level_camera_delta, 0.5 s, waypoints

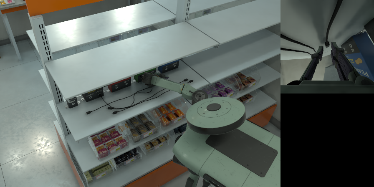R 208 1222 1497, 59 55 59, -49 -34 80, 24. Base. Camera 1251, 1 67 74, 100 -1 0

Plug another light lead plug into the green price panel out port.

R499505502 B500500500
